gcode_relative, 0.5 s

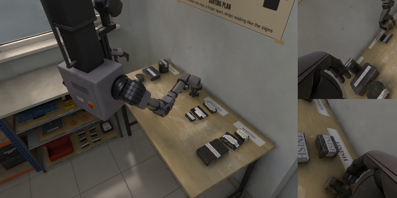R 659 -237 17, 1 0 -100, 96 27 1, 48, tips 15 15 124, 23 78 125, 5 78 125, -11 40 66, -27 38 59. L 499 310 225, 31 -3 -95, -75 61 -26, 58, tips 15 -10 125, 24 -83 125, 5 -83 125, -11 -40 66, -27 -37 60. Base. Camera -483 -772 1075, 57 50 -66, 60 -80 -9

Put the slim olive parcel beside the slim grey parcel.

T1 G91 G1 X-0.4 Y0.1 Z-0.5 A0.0 B0.0 C0.0 S29.1
T1 M100 (thumb) 0.1 11.1 0.0
T1 M100 (index) -1.4 -9.8 0.0
T1 M100 (middle) 0.0 -9.5 0.5
T2 G91 G1 X0.0 Y0.0 Z0.0 A0.0 B0.0 C0.0 S57.6
